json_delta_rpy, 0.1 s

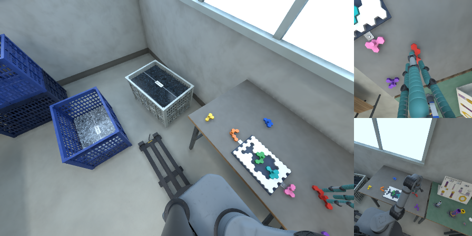R 509 -200 863, -1 1 -100, 97 26 0, 32. Base. Camera -19 222 1504, 30 41 -86, 80 -60 0

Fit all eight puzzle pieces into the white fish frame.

{"arm": {"position": {"x": 0.5, "y": -1.7, "z": -2.9}, "rotation": {"roll": 0.0, "pitch": 0.0, "yaw": -0.2}}}
